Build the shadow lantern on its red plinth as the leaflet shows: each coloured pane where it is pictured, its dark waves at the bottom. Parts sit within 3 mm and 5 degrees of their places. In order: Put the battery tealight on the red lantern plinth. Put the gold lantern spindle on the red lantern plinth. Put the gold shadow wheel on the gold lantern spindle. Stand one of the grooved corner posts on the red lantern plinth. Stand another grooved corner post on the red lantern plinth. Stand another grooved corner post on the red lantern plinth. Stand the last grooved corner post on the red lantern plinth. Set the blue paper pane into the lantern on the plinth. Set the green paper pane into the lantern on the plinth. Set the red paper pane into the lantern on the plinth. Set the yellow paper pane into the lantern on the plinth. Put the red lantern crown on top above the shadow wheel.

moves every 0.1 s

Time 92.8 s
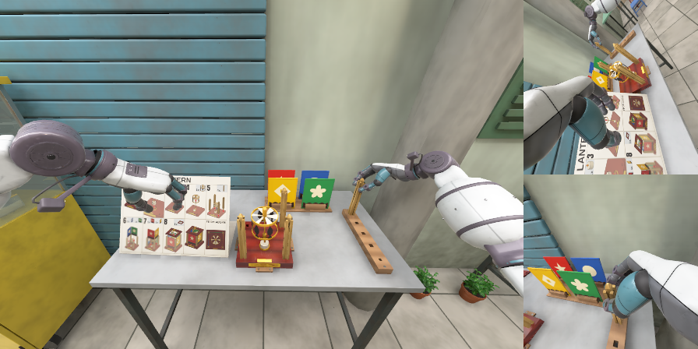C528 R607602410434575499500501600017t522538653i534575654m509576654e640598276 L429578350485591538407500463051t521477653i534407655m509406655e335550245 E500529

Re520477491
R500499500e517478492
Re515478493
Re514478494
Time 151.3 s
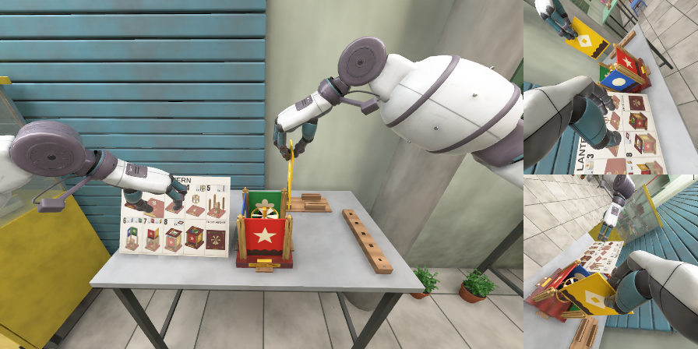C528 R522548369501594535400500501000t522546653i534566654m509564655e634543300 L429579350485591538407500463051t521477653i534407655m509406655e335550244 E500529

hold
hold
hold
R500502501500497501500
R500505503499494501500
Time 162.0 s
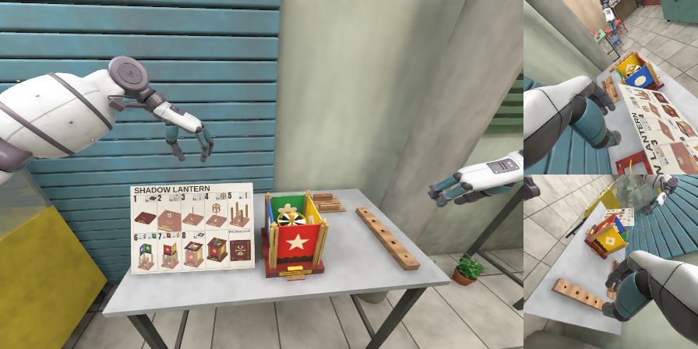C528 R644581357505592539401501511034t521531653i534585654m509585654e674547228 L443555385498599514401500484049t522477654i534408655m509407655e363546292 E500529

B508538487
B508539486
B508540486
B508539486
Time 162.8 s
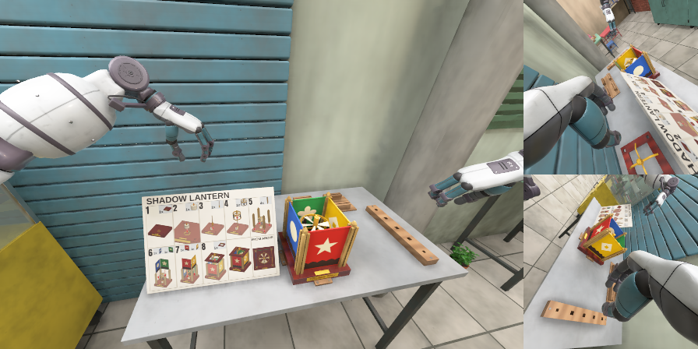C528 R644581357505592539401501511034t521531653i534585654m509585654e676547228 L443555385498599514401500484049t522477654i534408655m509407655e364546291 E500529

B508536488
B507535488
B507533488
B507532489
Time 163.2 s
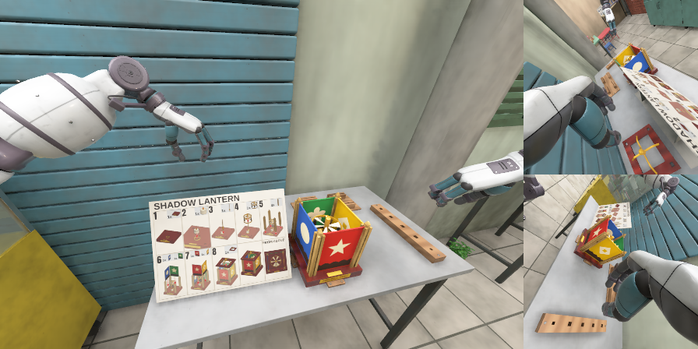C528 R644581357505592539401501511034t521531653i534585654m509585654e674547228 L443555385498599514401500484049t522477654i534408655m509407655e363546293 E500529

B506530490
B505528490
B505525491
B505523492
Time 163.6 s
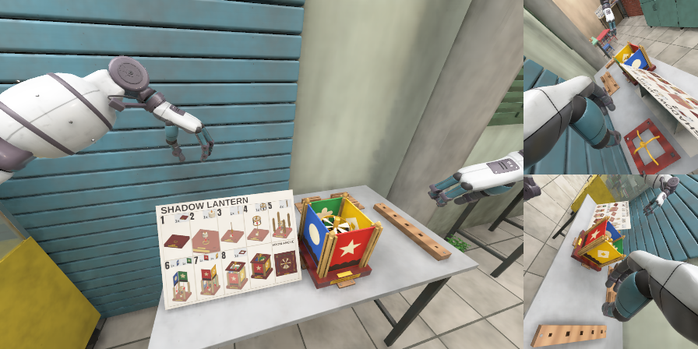C528 R644580357505592539401501511034t521531653i534585654m509585654e675547228 L443555385498599514401500484049t522477654i534408655m509407655e364546292 E500529

B505521493
B504519493
B503516494
B502513496
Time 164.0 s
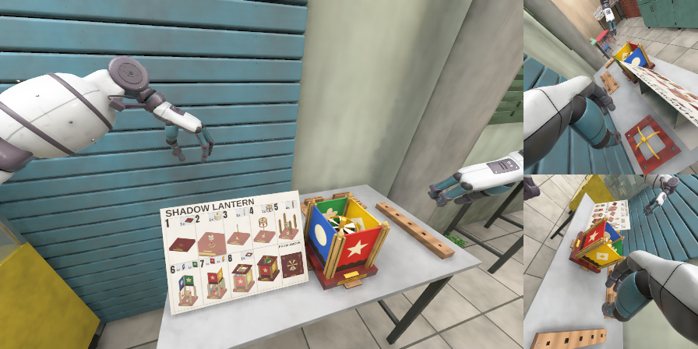C528 R644581357505592539401501511034t521531653i534585654m509585654e674547228 L443555385498599514401500484049t522477654i534408655m509407655e363546292 E500529

R501500499 B502510497
B502507498
B501504498
hold
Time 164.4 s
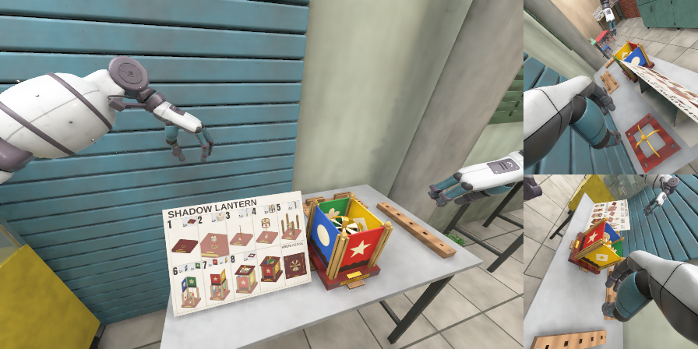C528 R644581357505592539401501511034t521531653i534585654m509585654e674547228 L443555385498599514401500484049t522477654i534408655m509407655e363546292 E500529

hold
hold
hold
hold
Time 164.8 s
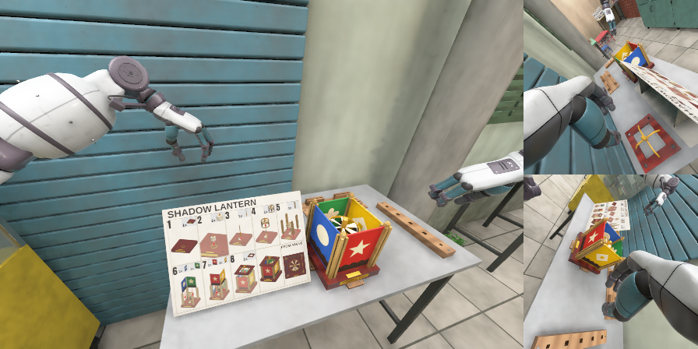C528 R644581357505592539401501511034t521531653i534585654m509585654e674547228 L443555385498599514401500484049t522477654i534408655m509407655e363546293 E500529

L502507502
L506514505
L508526511
L507536516
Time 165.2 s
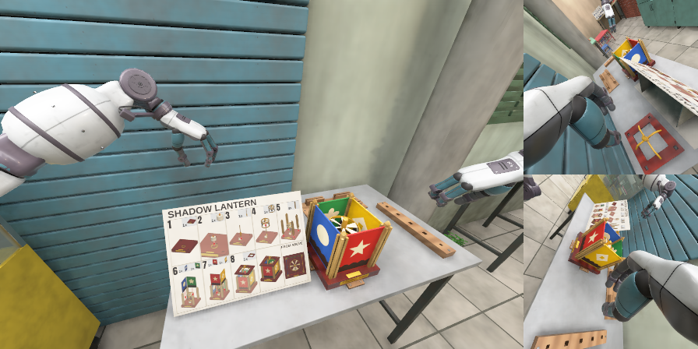C528 R644581357505592539401501511034t521531653i534585654m509585654e674547228 L445563388498599514401500484049t522477654i534408655m509407655e364549294 E500529

L504544516e505516504
L500546513e501517499
L498542506e498517496
L499537501e497516495
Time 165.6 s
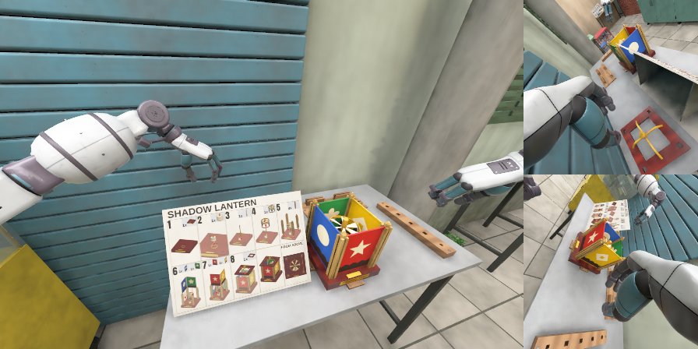C528 R644581357505592539401501511034t521531653i534585654m509585654e674547228 L446580393498599514401500484049t522477654i534408655m509407655e365557294 E500529

L500534499e497515495
L500533500e498514495
L500534500e498514495
L500534500e498514495
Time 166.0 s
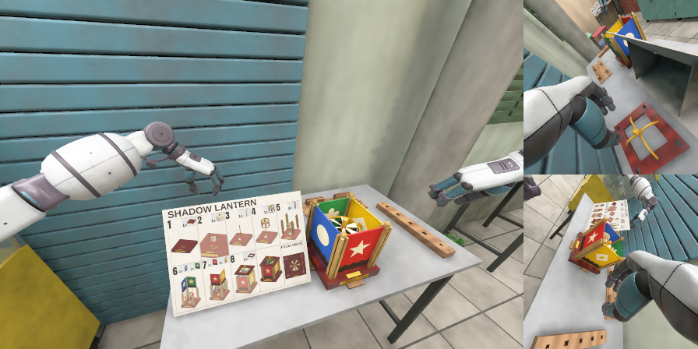C528 R644581357505592539401501511034t521531653i534585654m509585654e674547228 L446595393498599514401500484049t522477654i534408655m509407655e364563292 E500529

L500535499e499514496
L500533500e500513496
L500533500e500513496
L500533500e500513496
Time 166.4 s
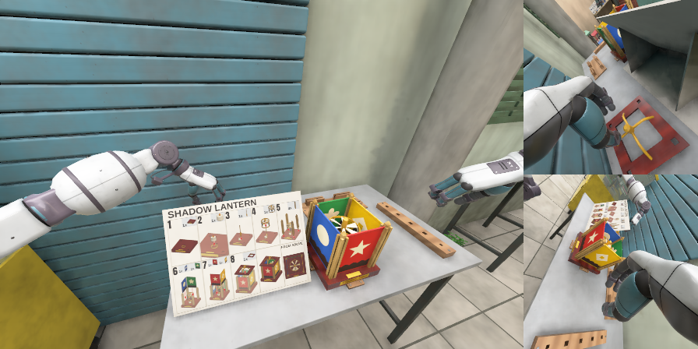C528 R644581357505592539401501511034t521531653i534585654m509585654e674547228 L446611393498599514401500484049t522477654i534408655m509407655e364569290 E500529

L500527500e500511497
L500518500e500507498
L500509499
hold
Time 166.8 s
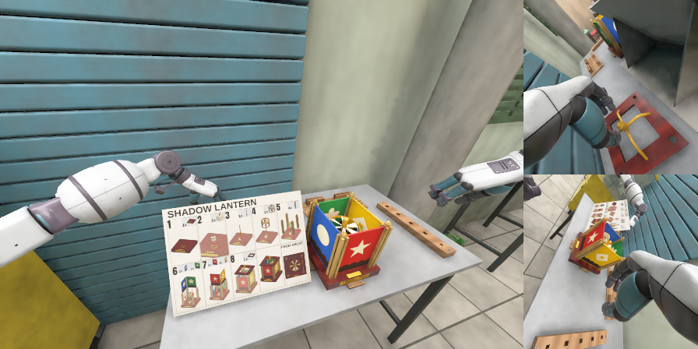C528 R644580357505592539401501511034t521531653i534585654m509585654e674547228 L446618393498599514401500484049t522477654i534408655m509407655e364572289 E500529

hold
hold
hold
L500505500t500496500i500503500m500504500
L500512500500501499500t500494500i500505500m500506500
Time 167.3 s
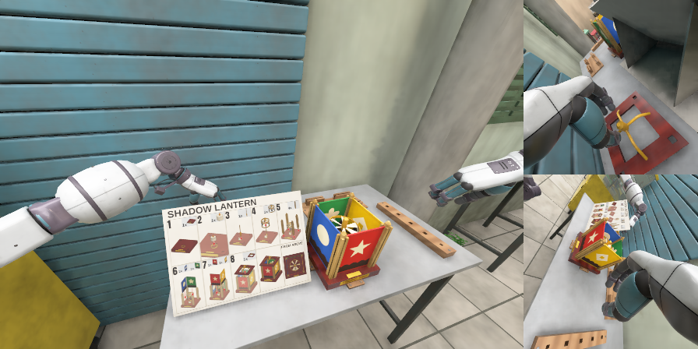C528 R644580357505592539401501511034t521531653i534585654m509585654e674547228 L446619393498599514401500484047t522476654i534409655m509408655e364572289 E500529

L500520500i500505500m500506500
L500524500t500495500i500505500m500506500
L500522500t500495500i500505500m500506500
L500514501t500495500i500505500m500506500
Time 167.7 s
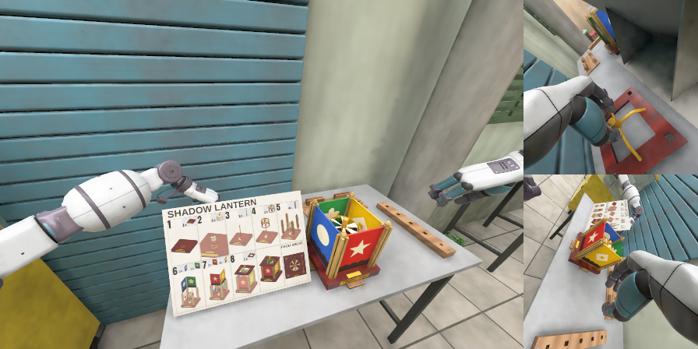C528 R644580357505592539401501511034t521531653i534585654m509585654e674547228 L446628393499599514401501485033t522469654i534415655m509416655e365577288 E500529

L500506500t500495500i500505500m500506500
L500502500t500495500i500505500m500506500
Lt500495499i500505500m500506499
Lt500495499i500505500m500506499
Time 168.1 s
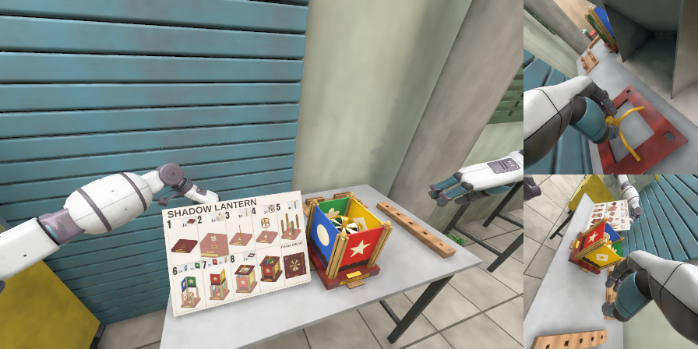C528 R644580357505592539401501511034t521531653i534585654m509585654e674547228 L446629393499599514401501485021t522463653i534422655m509424655e365578289 E500529

Lt499495500i500505500m500506500
Lt499501500i500505500m500505500
Li500505500m500499500
Li500506500
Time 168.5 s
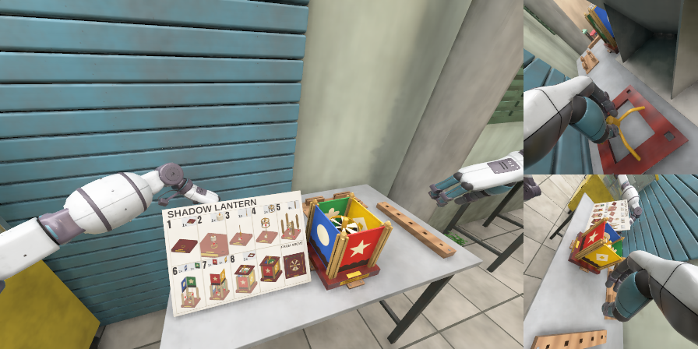C528 R644580357505592539401501511034t521531653i534585654m509585654e674547228 L446629393499599514401501485016t521463654i534427655m509428655e365578288 E500529

Lt500494499i499501499m500503499
Lt501488497i499503498m500507498
hold
Lt502488497i499504498
Lt502487497i499505498m499507497
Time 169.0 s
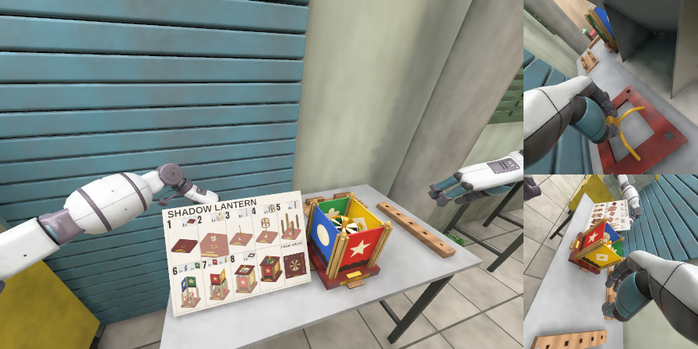C528 R644580357505592539401501511034t521531653i534585654m509585654e674547228 L446630393499599514401501485013t521461653i534428654m509428655e365578288 E500529

Lt501486497
Li499506499
Lm500507497
Li498507498
hold
L500497500
L500490500
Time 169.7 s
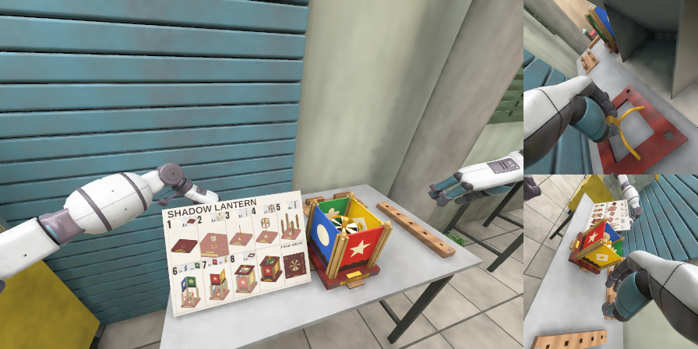C528 R644580357505592539401501511034t521531653i534585654m509585654e674547228 L446629393499599514401501485012t521460653i534428655m509428655e365577288 E500529

L500480500e498489502
L500470500e497485502
L500463500t501486496m499508497e498485503
L500462500t501485495i499508497m499509496e499485504
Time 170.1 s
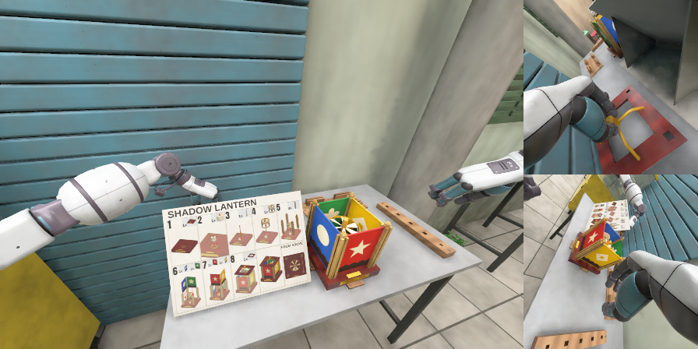C528 R644581357505592539401501511034t521531653i534585654m509585654e674547228 L446620393499599514401501485012t521461653i533428655m509428655e364572289 E500529

L500462500t501483495i499509497e499484504
L500462500t502482494m500510495
L500460500i498509497
L500457500
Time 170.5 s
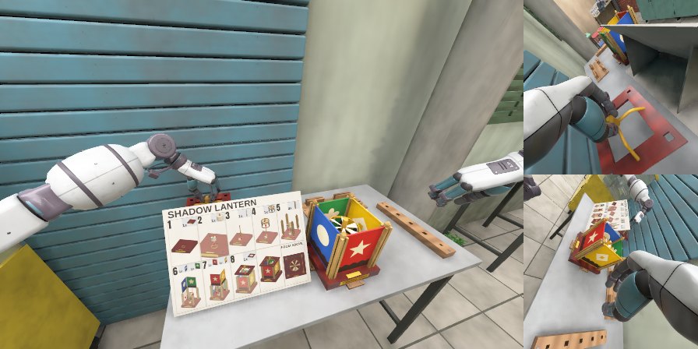C528 R644581357505592539401501511034t521531653i534585654m509585654e674547228 L446601393499599514401501485011t522460653i534428655m509429655e364566291 E500529

L502453500e502480507
L504450500e504477509
L510449498e506478510
L518450496e509479512
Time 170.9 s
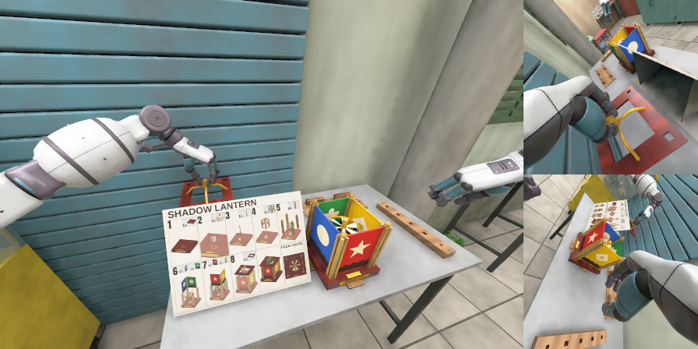C528 R644581357505592539401501511034t521531653i534585654m509585654e674547228 L448580392499599514401501485011t522460653i534428655m509429654e366557294 E500529

L526454494e512480514
L531457492e514480515
L535462491
L538464491
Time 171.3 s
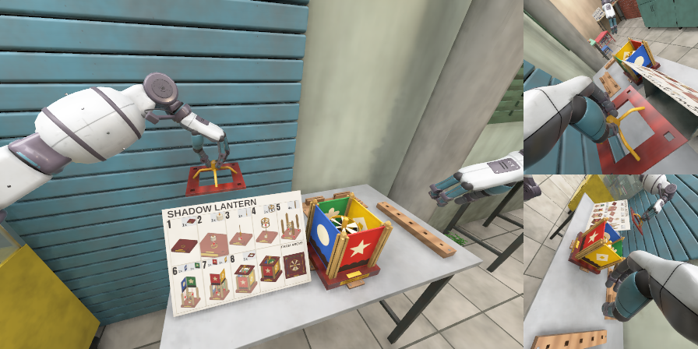C528 R644580357505592539401501511034t521531653i534585654m509585654e674547228 L461561389499599514401501485011t522460653i534428655m509429654e371548301 E500529

L541467490
L543470489e521482516
L544473488e521481515
L545475487
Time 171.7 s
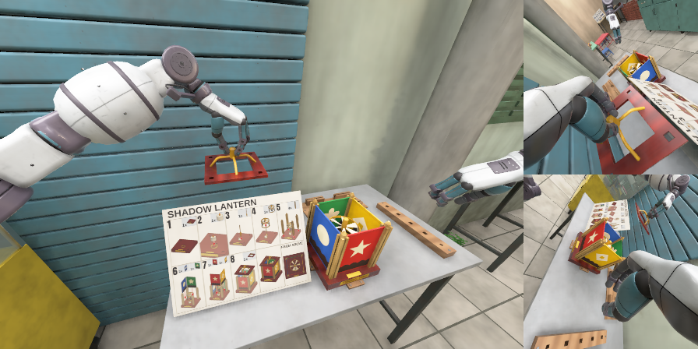C528 R644580357505592539401501511034t521531653i534585654m509585654e674547228 L477549385499599514401501485011t522460653i534428655m509429654e380541308 E500529

L547479487
L548480488
L549483487e527485514
L550486486e529486514
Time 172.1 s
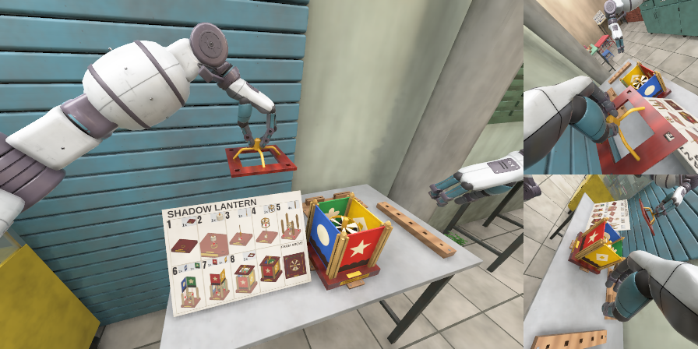C528 R644581357505592539401501511034t521531653i534585654m509585654e674547228 L500539379499599514401501485011t522460653i534428655m509429654e392535315 E500529

L550489485e531486514
L550493486e531490513
L551495486e532490512
L551498485t500483495
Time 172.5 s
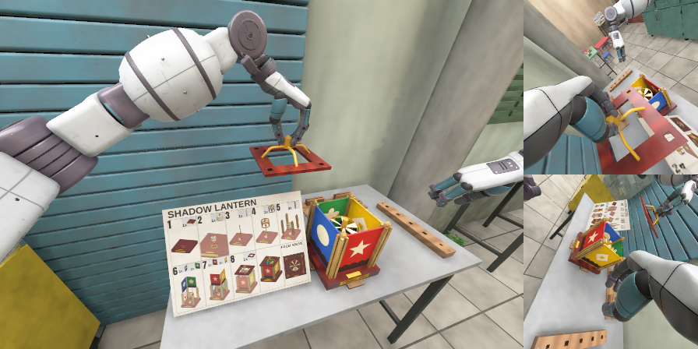C528 R644581357505592539401501511034t521531653i534585654m509585654e674546228 L520536374498599514401501485011t522460653i534428655m509429654e406530321 E500529

L551501485
L551505485
L550508486e535496509
L549513485e532498507
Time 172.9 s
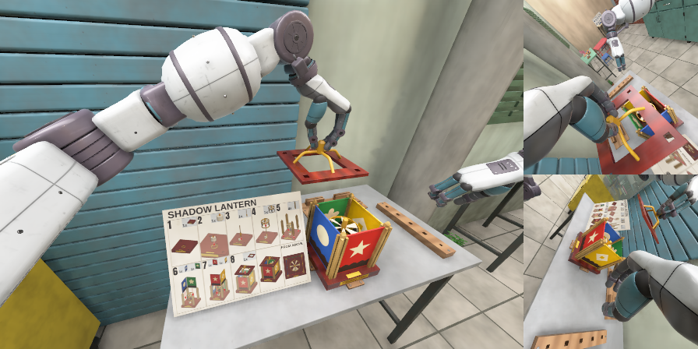C528 R644581357505592539401501511034t521531653i534585654m509585654e674547228 L545538367498599514401500485011t522460653i534428655m509429654e422528325 E500529

L547518486e533502507
L544521486e531506506
L539530488e526511505
L532535490e521513504
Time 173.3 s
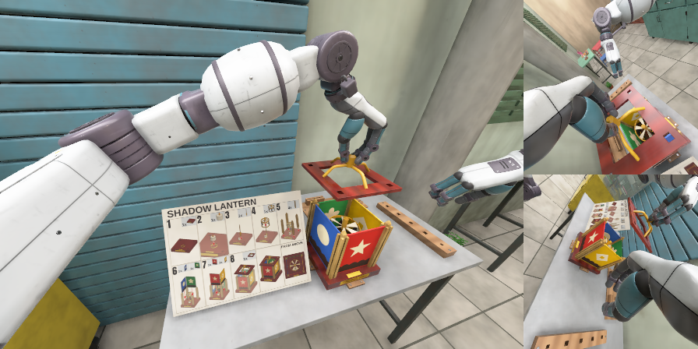C528 R644580357505592539401501511034t521531653i534585654m509585654e674547228 L564547361498599514401500485011t522460653i534428655m509429654e435529328 E500529

L521542493e510521503
L509542497e501523502
L502536499e496520501
L499524500
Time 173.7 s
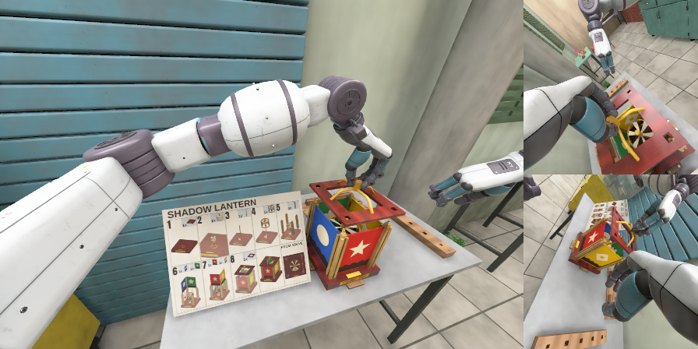C528 R644581357505592539401501511034t521531653i534585654m509585654e674547228 L571565360499599514401501485011t522460653i534428655m509429654e438538329 E500529

L499514500
hold
hold
hold
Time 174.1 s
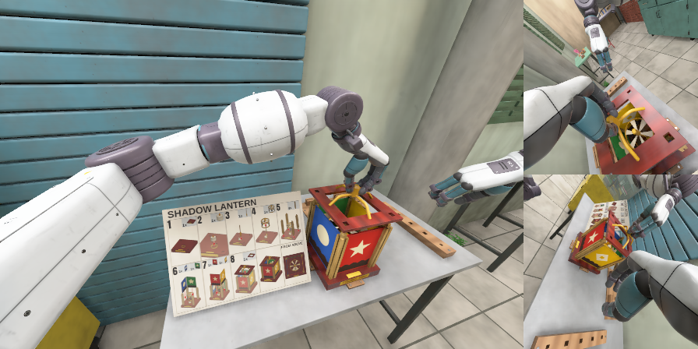C528 R644581357505592539401501511034t521531653i534585654m509585654e674547228 L570568360499599514401501485011t522460653i534428655m509429654e437541329 E500529

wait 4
L500499499
hold
hold
L499500500
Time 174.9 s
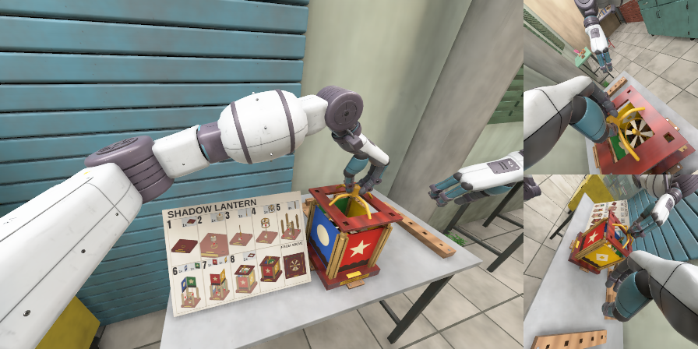C528 R644581357505592539401501511034t521531653i534585654m509585654e674547228 L570568360499599514401501485011t522460653i534428655m509429654e437540329 E500529

hold
hold
L500502499499500500500
L499506499497499499500
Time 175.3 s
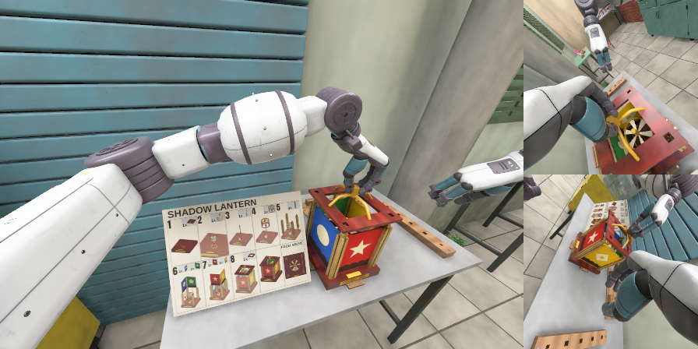C528 R644581357505592539401501511034t521531653i534585654m509585654e674547228 L570569359499599513401501485011t522460653i534428655m509429654e437541329 E500529

L499507500
L499507501
hold
hold
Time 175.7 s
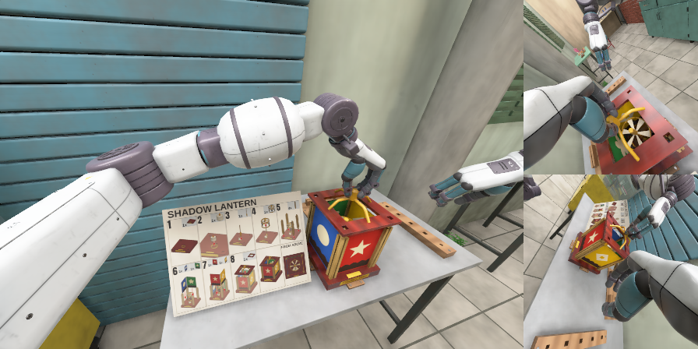C528 R644581357505592539401501511034t521531653i534585654m509585654e674547228 L570572359500599511401502484011t522460653i534428655m509429654e436543329 E500529

hold
hold
hold
L500500500499500500500
L501500500499499500500
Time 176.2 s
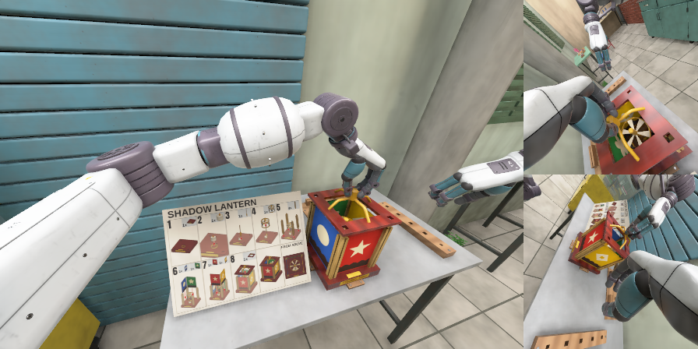C528 R644581357505592539401501511034t521531653i534585654m509585654e674547228 L570572359500599510401501484011t522460653i534428655m509429654e437543329 E500529

L501501500
L501503500
L500505500
L500505500
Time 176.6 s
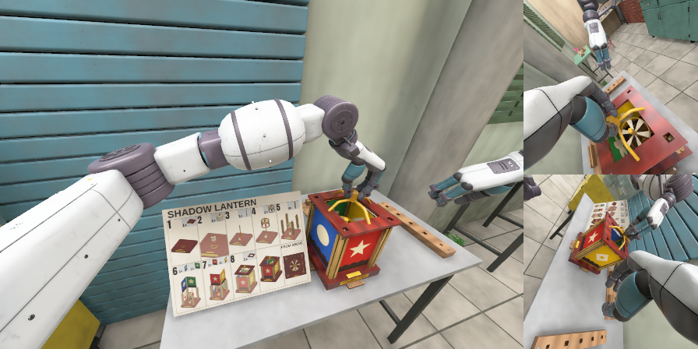C528 R644581357505592539401501511034t521531653i534585654m509585654e674547228 L570573359500599510401501483011t522460653i534428655m509429654e437544329 E500529

L499505500
L500504499
L500504499
L500505500
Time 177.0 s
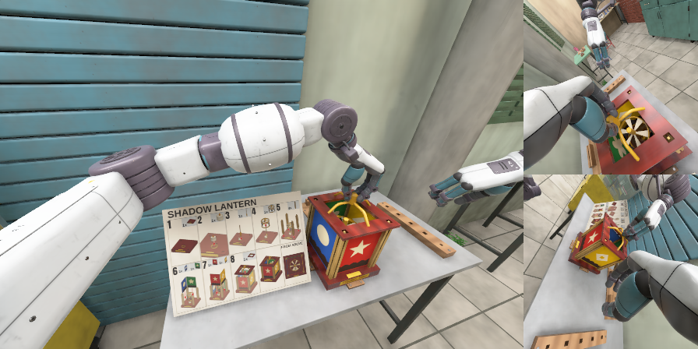C528 R644581357505592539401501511034t521531653i534585654m509585654e674547228 L570575359500599510401501483011t522460653i534428655m509429654e437545329 E500529

L500505500
L500505500
L500503500
hold
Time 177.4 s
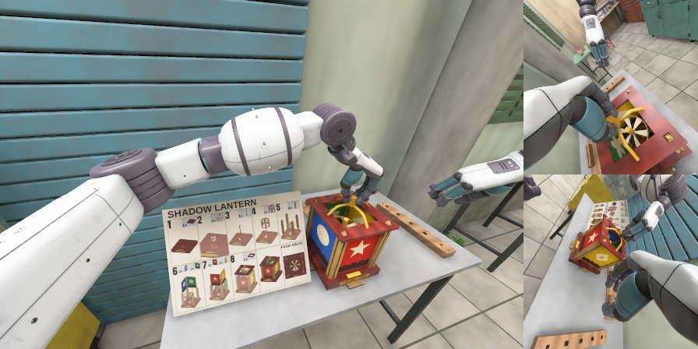C528 R644581357505592539401501511034t521531653i534585654m509585654e674547228 L570577359500599510401501483013t521461653i534428655m509429655e436547329 E500529

hold
Lt501487497i498507498m499507497
Lt500496499i499502499m500503499
Lt500501500i500499500m500499500
L500500500
Li500499500m500499500
Lt500500499m500499500
Lt500503500i500497500m500497500
Lt500507500i500491500m500491500
Lt500510500i500488499m500485499
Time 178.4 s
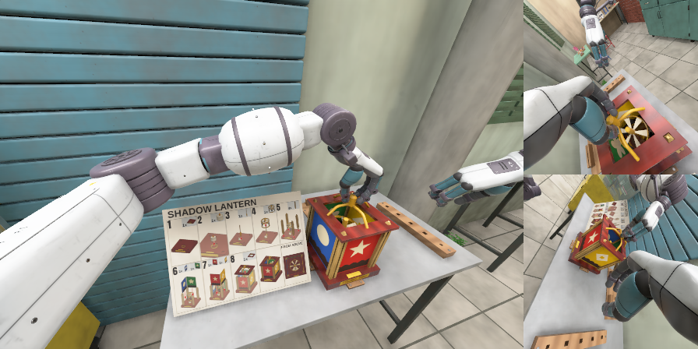C528 R644581357505592539401501511034t521531653i534585654m509585654e674547228 L570577359500599510401501483019t521464653i534425655m509426655e436547329 E500529

Lt500510500i500488500m500486500
hold
Lt500502500m500497500
Lt500499500
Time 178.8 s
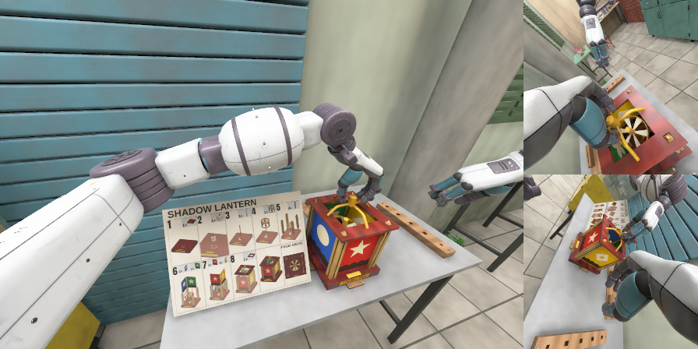C528 R644581357505592539401501511034t521531653i534585654m509585654e674547228 L570577359500599510401501483043t521474653i534411655m509411654e436547329 E500529

L500499500t500499500i499499500
L500493500t500503500i499496500m500496500
L500486500t500507500i500492500m500492500
L499475499t500510500i500490500m500490500e500484500
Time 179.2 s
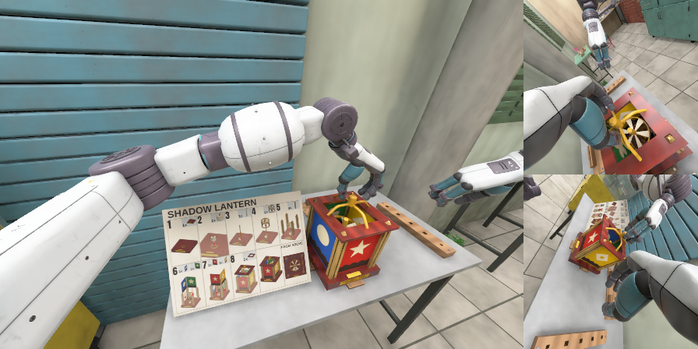C528 R644581357505592539401501511034t521531653i534585654m509585654e674547228 L570573359500599510401501483053t521478653i534405655m509405654e437545329 E500529

L496467498t500511500i500489500m500489500e497479499
L486462493t500512500i500489500m500489500e489479498
L474463488t500512500i500489500m500489500e477480496
L465466483504498501500t500511500i500490500m500490500e469480494
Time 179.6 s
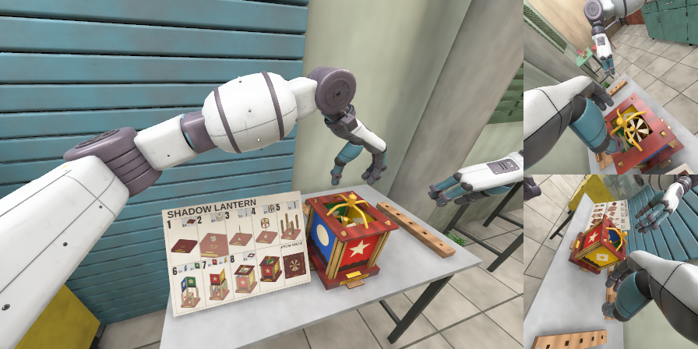C528 R644581357505592539401501511034t521531653i534585654m509585654e674547228 L562557356500599512401502483081t521492653i534391655m509391654e431536328 E500529

L461469480508496502500m500494500e463476491
L459473477510495503500
L460476477510494504500
L462479479508495503500
